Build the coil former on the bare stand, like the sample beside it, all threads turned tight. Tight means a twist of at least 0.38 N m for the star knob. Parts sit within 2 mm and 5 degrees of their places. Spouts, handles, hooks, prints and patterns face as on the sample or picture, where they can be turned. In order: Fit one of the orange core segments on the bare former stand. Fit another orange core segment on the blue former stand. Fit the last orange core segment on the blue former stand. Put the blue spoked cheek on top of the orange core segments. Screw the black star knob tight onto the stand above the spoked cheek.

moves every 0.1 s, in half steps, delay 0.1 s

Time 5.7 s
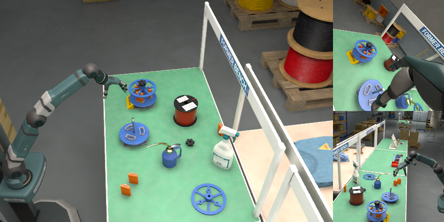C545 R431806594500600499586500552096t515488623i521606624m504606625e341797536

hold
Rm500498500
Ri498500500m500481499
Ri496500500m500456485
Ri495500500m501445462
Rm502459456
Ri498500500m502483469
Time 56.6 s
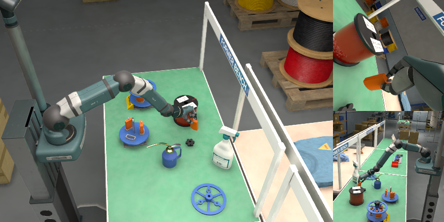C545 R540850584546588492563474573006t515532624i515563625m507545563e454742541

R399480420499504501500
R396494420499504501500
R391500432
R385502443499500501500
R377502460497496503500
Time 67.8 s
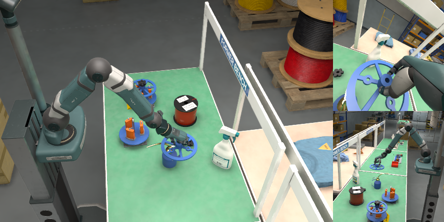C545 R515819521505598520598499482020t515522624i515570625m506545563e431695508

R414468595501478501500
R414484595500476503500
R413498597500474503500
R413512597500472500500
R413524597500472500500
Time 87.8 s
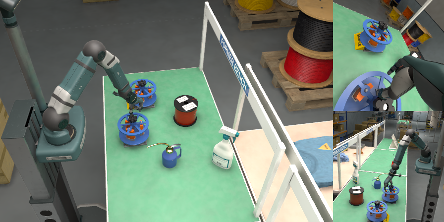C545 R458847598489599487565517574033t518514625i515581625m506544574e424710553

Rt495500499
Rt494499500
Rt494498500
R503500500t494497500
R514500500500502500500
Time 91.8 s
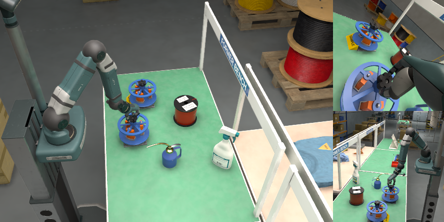C545 R454846585495600506578500563022t512520624i515570625m506544571e425707548

R503500491518532513500t506525494m500500497
R503500491521532513500t507527493i503474491m500500497
R503500491523534511500t508527493i504473491m500500497
R501500490523532511500
R501502490524532510500t510527493m500500497
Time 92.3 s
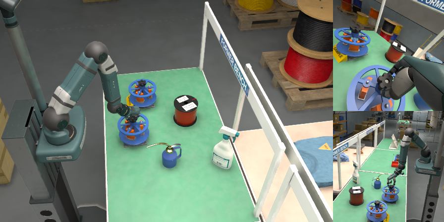C545 R454846584488595528593500538021t509521623i516570625m506544566e427709548

R501502490527532507500
R501502490528530505500t512526494m500501498
R501502490528528505500t513526494
R501504490531528505500t514525494m500501499
R501504490530524504500t515525494
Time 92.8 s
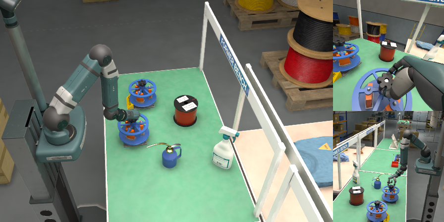C545 R454846584492586551599500515021t507522623i517571626m506545563e430713550

R501504490521518501500
R503504491517512500500t517525493
R499498501494496500500
R500498503t519524494
Rt509522495i503468490
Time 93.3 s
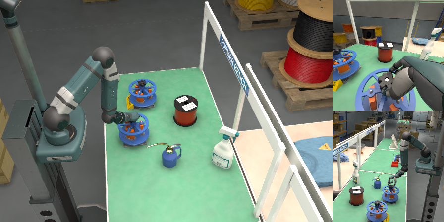C545 R453846584494581558600501509020t508524623i516574626m506545563e432717552

hold
hold
Rt505513498i500482496
R500498503499500499500t501502500i500499500
Rt501499500i500502500
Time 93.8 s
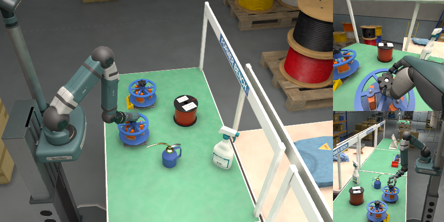C545 R453845584494581558600501509021t507523623i516574626m506545563e432716552

Rt501497500i500504500
R501498501t503490500i500508499m500499502
R501496501t507488501i499508499m500499506
R500486500499498499500t508490501i499503499
R499472499493494499500t505497501i499499500m500500506
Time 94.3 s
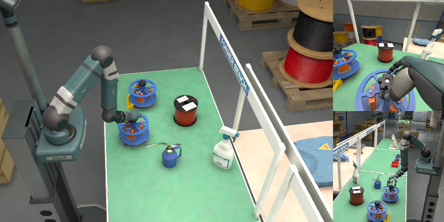C545 R453844584494582558600501510037t512512624i516583625m506544568e431715551

R496448496482484493500m500500506
R491428494472474492500t501502500
R486418492465468490500
R483420489465464490500m500500501
R484434490473472493500
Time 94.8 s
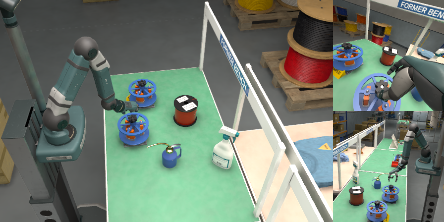C545 R451828582490593536595498531035t515512624i515581625m506544574e419697540

R487450490483482497500
R491468494490490499500
R494482497496494499500
R499492499
R500498500
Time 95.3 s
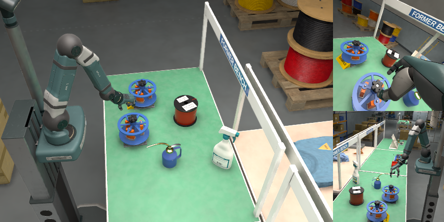C545 R448818579489597523590500543035t515513624i515581625m506544574e406687528

hold
hold
hold
hold
hold
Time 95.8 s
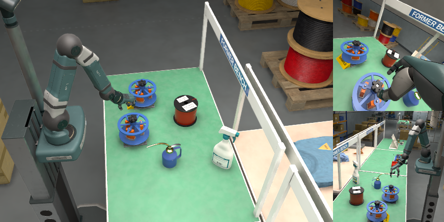C545 R449818579489597523590500543035t515513624i515581625m506544574e406687528

hold
hold
hold
hold
hold
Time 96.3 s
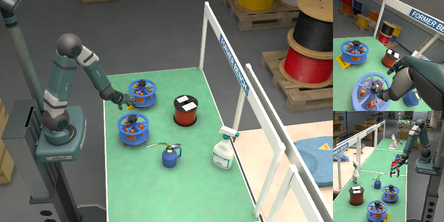C545 R449818579489597523590500543035t515513624i515581625m506544574e406687528

done
